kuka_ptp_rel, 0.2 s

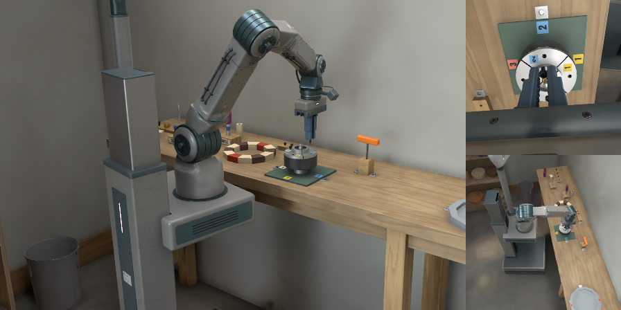R joints 81 33 85 122 143 -62 102, 430 -88 138, -1 1 -100, -98 -19 1, 9. Torso joints 434. Base. Camera -892 -1448 720, 57 76 -32, 79 -61 -4

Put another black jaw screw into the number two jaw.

PTP_REL {A1 -0.12, A2 0.52, A3 -1.52, A4 1.78, A5 -1.38, A6 2.38, A7 0.47}
GRIP(0.0)
